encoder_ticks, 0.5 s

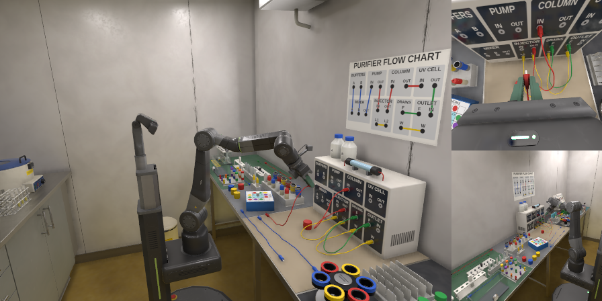R joints 34 20 61 20 68 -35, 547 -317 249, 59 -1 -81, -3 -100 0, 13. Torso joints 306. Base. Camera -112 -1289 683, 26 94 -23, 96 -28 -4
2435,2279,2740,2277,2826,1651,13,306,0,0,2048

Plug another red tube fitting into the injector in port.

2348,2410,2722,2203,2758,1723,0,306,0,0,2048
